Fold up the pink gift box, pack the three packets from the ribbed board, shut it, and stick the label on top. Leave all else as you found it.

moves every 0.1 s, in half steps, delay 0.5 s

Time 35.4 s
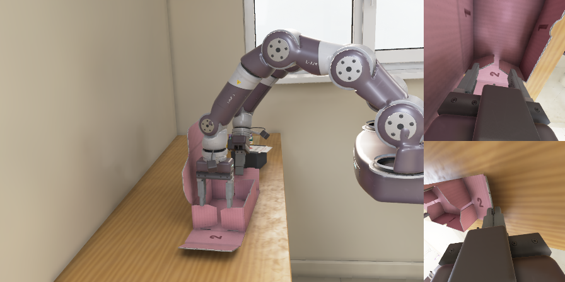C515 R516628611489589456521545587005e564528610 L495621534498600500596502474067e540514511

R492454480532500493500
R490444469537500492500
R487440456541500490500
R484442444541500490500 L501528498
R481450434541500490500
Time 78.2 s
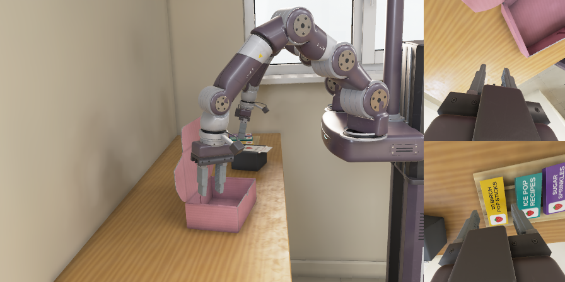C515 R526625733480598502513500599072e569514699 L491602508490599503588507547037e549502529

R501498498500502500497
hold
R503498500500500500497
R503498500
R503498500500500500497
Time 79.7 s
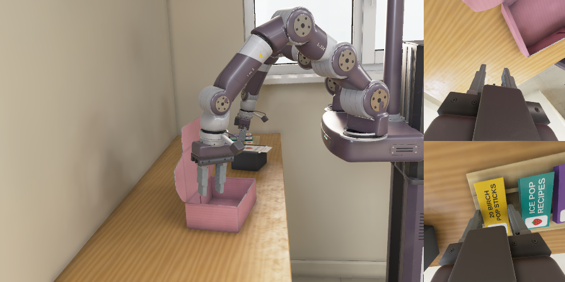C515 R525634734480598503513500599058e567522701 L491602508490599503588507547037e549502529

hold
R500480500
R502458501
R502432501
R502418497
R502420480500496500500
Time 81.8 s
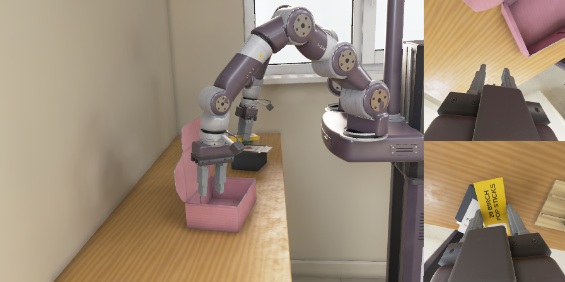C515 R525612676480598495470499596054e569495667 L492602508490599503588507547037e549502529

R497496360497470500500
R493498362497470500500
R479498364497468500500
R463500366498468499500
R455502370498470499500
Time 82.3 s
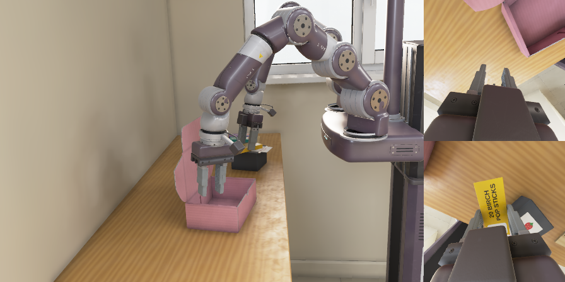C515 R525612644482598491449499586054e567493647 L491602508490599503588507547037e549502529

R452502372497470500500
R452502372497470500500
R452502372499470502500
R452504372498470503500
R454504376496470502500
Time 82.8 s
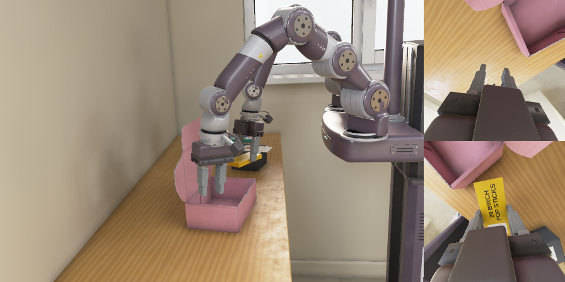C515 R521612605487598486425499566054e565498628 L492602508490599503588507547037e549502529

R462502399497476500500
R472500429499482502500
R485500462
hold
hold
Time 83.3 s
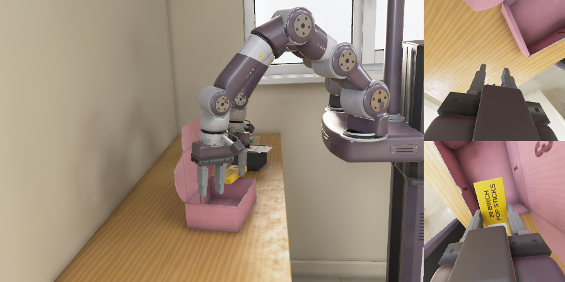C515 R509614575491598483411500546054e558513611 L491602508490599503588507547037e549502529

hold
R502498501
hold
R502508501
R502526501
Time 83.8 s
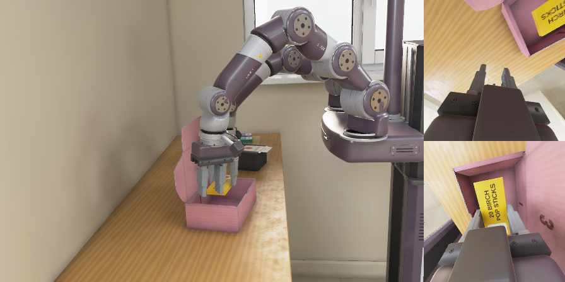C515 R501615555494598481405500531054e555527604 L491602508490599503588507547037e549502529

R502548504
R500566503497498500500
R502576501
R502574501
R502558501
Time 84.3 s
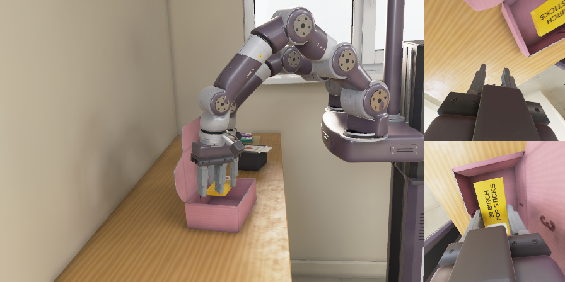C515 R501616555493598481405500532054e555527603 L491602508490599503588507547037e549502529

R503534502
R503514502500500500515
hold
hold
hold
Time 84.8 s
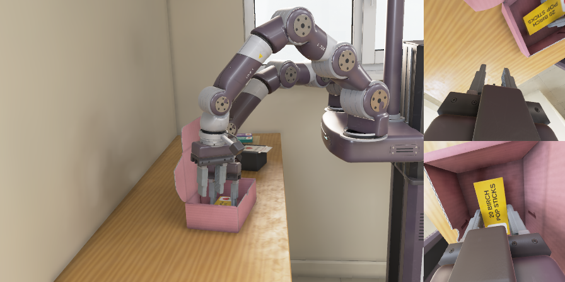C515 R501634555494598480405500531054e552539602 L491602508490599503588507547037e549502529

R503490502
R503474502
R503448502
R502418501
R506402509502502501500
R513404524502506501500
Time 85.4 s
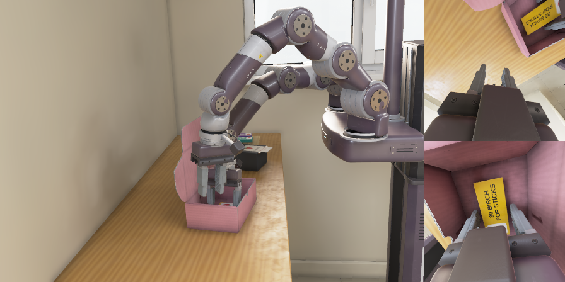C515 R501637555494598480405500531069e552543602 L491602508490599503588507547037e549502529

R525428555501512498500
R539462594502518497500
R549486624503524495500
R554494634505528496500
R554498637505528496500e517430559 Le498504499
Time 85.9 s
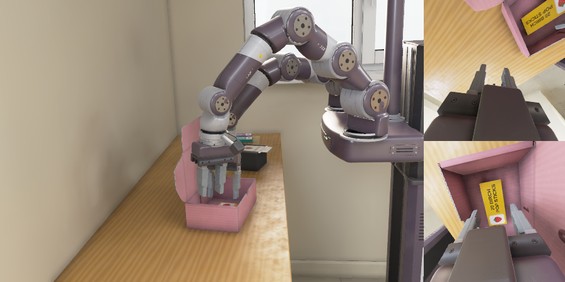C515 R501622556493598480405500531069e554531603 L491602508490599503588507547037e549502529

R556500638505528496500
R556500638505530496500
R554500637505530496500
R546500641504528498500
R535500643504528498500
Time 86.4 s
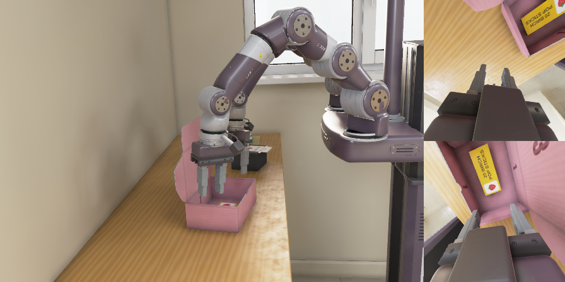C515 R509613576492598483411500545069e560508616 L491602508490599503588507547037e549502529

R526502646503530500500
R517502648502530501500
R516502649502530501500
R516502649502530501500
R516502649502530501500
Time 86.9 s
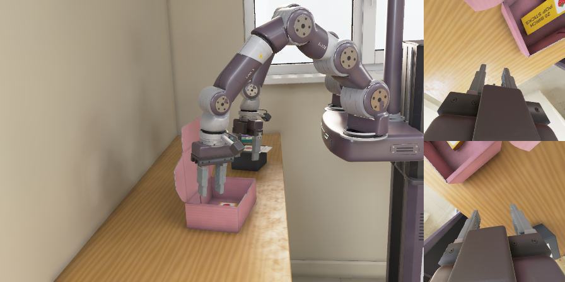C515 R523612615489599488427500568069e565495633 L492602508490599503588507547037e549502529

R516502649502530501500
R519502649502530501500
R517502648503530502500
R517502648503530502500
R516502649502532501500
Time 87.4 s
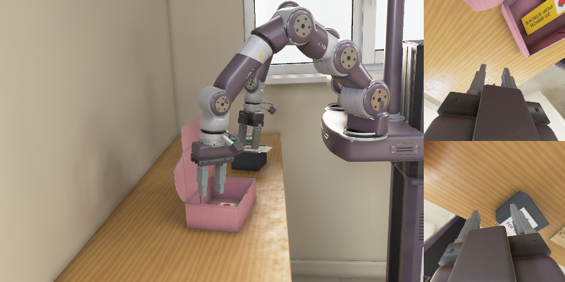C515 R528612652486599491447500585069e567493654 L491602508490599503588507547037e549502529

R516502649502532501500
R516500649502530501500
R517500648502530501500
R517500648502530501500
R517504645502530501500
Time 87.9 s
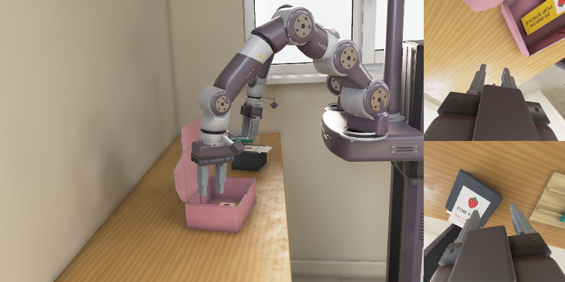C515 R531612689482598495471500596069e572495675 L492602508490599503588507547037e549502529

R518512640503528502500
R518524619503522502500
R517536583502512501500
R512532548502506501500
R506518519
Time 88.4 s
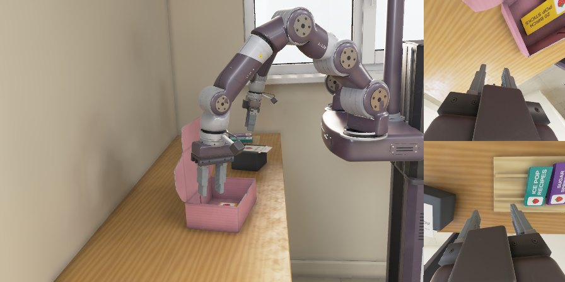C515 R535613727480598499498501600069e576503694 L492602508490599503588507547037e549502529

hold
hold
hold
R498516499 Le503508502
R494534498
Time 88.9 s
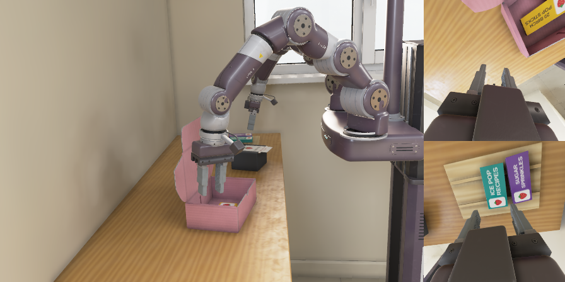C515 R538620753479598502513501599069e579516708 L492602508490599503588507547037e549502529

R491542499
R492536501
R498524499
R501508498
hold
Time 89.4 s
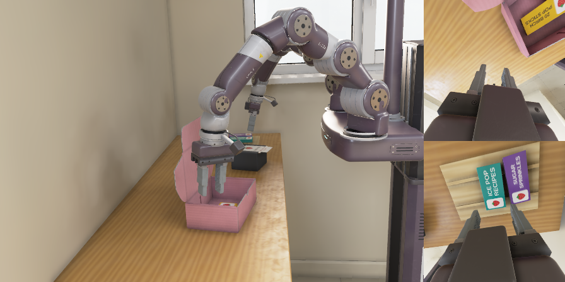C515 R538621753479598503513500599069e578518708 L492602508490599503588507547037e549502529

hold
R501502498
R500508500
R500514500
R503514500
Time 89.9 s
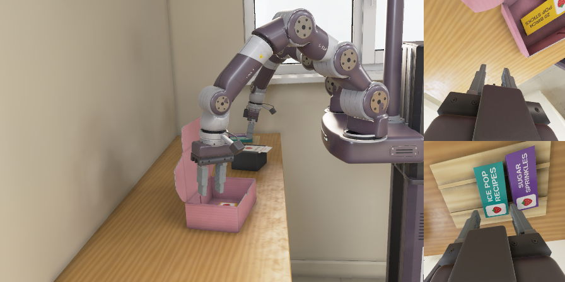C515 R536629753479598503513500599069e576524710 L491602508490599503588507547037e549503529

R503512500
R503510500
R501506498
hold
hold
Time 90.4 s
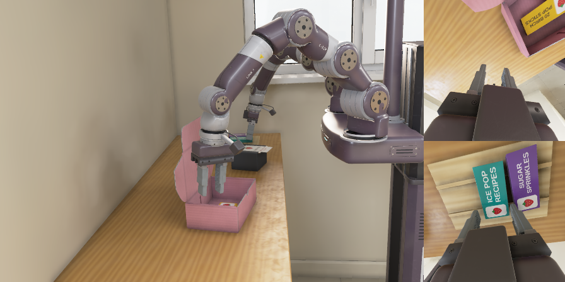C515 R536631753479598503514500599069e576526710 L492602508490599503588507547037e549503529

R503496500500500500497
hold
hold
R501498498500500500497
hold
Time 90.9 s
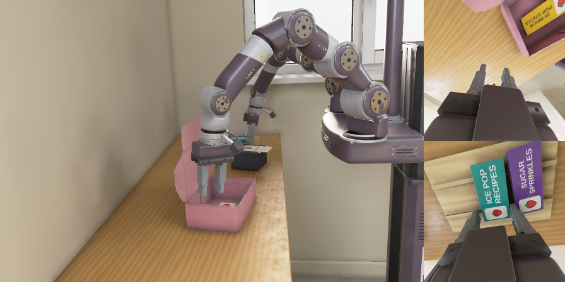C515 R536634753479598503513500599069e576528711 L492602508490599503588507547037e549503529

R501498498500500500497
hold
R501498498500500500497
hold
R503498500500500500497
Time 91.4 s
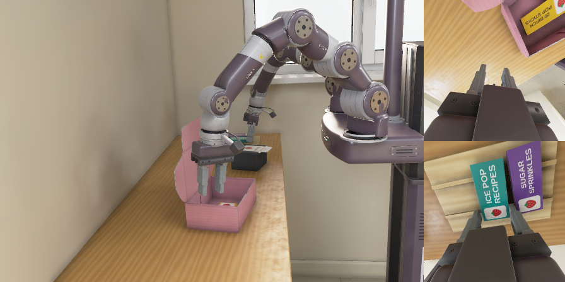C515 R536634753479598503514500599063e576528711 L492602508490599503588507547037e549503529

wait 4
R501482498
R501462498
R501438498
R502422497
R502414494
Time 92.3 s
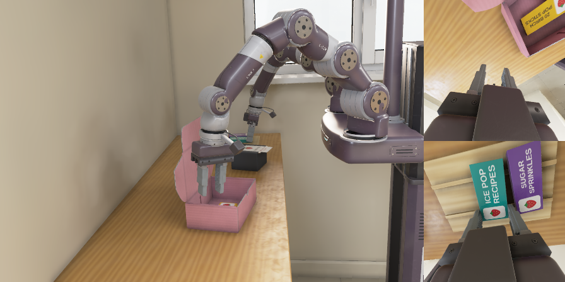C515 R537634753480598503514500599058e576528711 L492602508490599503588507547037e549503529

R502420484500498500500
R496442450500490500500
R492466411500482500500
R491484378500476500500
R489492361499472502500
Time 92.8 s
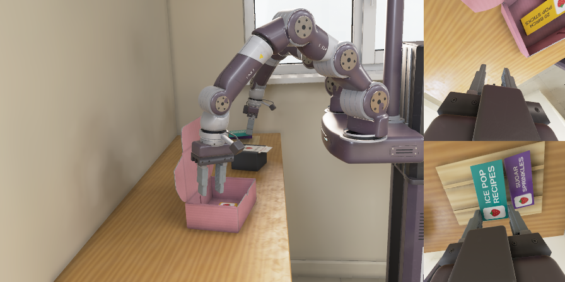C515 R536623753479598503514500599058e577520708 L492602508490599503588507547037e549503529

R489498354497472500500
R489498354498472499500
R490498355498470499500
R490498355497470500500
R489500354497472500500
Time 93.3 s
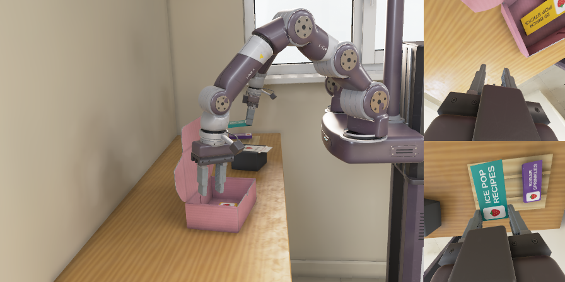C515 R535610737479598501503499600058e579505696 L492602508490599503588507547037e549503529

R489500354497472500500
R490498355497470500500
R490498355497470500500
R490498355497472500500
R490496355497472500500
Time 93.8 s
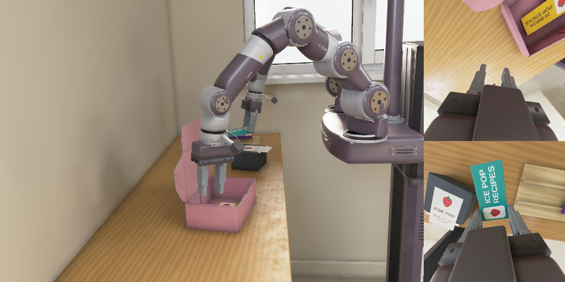C515 R532610700480598496477499597058e576496678 L491602508490599503588507547037e549503529

R490496355497470500500
R490496355497470500500
R490496355497472500500
R488496356497472500500
R480498360497470500500
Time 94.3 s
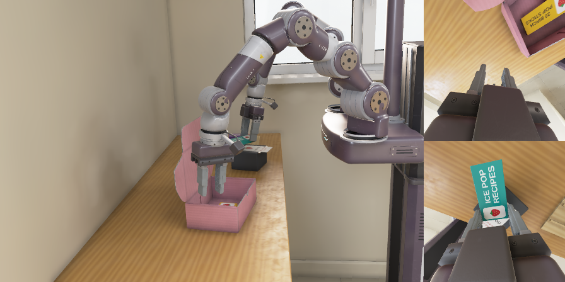C515 R529610663482598491454499589058e573492659 L492602508490599503588507547037e549503529

R471500366497470500500
R463502370497470500500
R456502373497470500500
R452502375496470502500
R451504376496470502500
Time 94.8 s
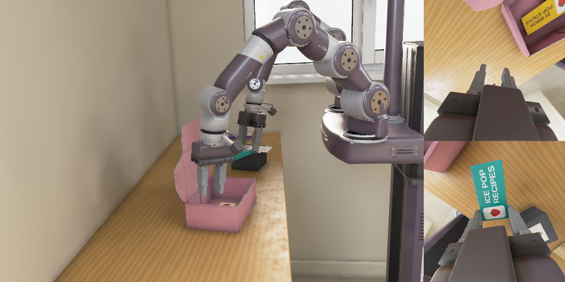C515 R526609625485598487433499574058e571493640 L491602508490599503588507547037e549503529

R452506377499470502500
R455504381499470502500
R462502402497476500500
R472502429496482502500
R485502462498490503500
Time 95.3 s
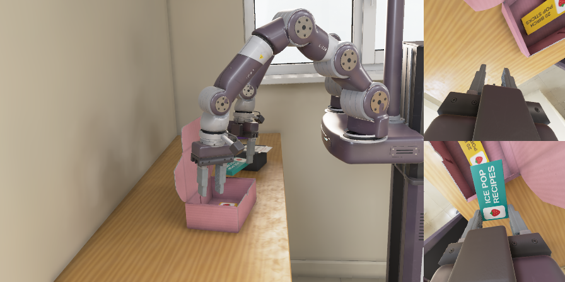C515 R515610592489598483416500553058e564502623 L491602508490599503588507547037e549503530

hold
hold
R502496501497500500500
hold
R502498501
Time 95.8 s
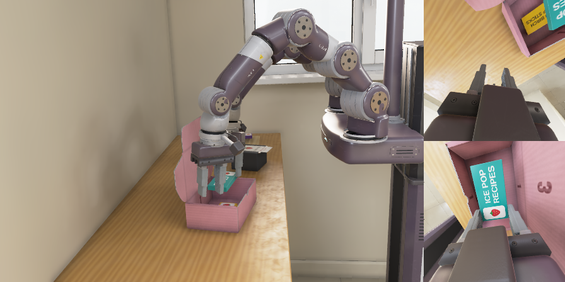C515 R505612565494598481406500533058e557518609 L491602508490599503588507547037e549503530

hold
hold
hold
R502498504
hold
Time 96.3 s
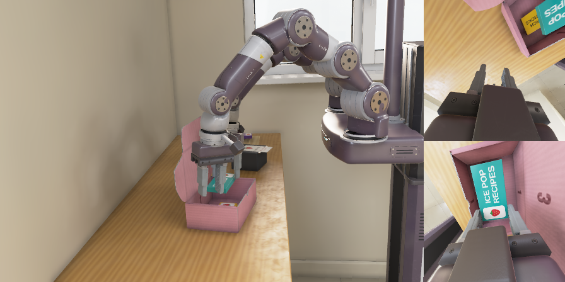C515 R504612563493598480405500531058e557519609 L492602508490599503588507547037e549503530

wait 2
R503516502
R503536502
R503554502
R502564501
R502570501
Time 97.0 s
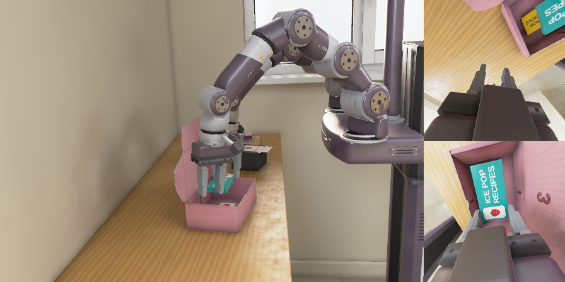C515 R504612563493598480405500531058e557519609 L491602508490599503588507547037e549503530

R502564501
R502544501
R503524502500500500514
hold
hold
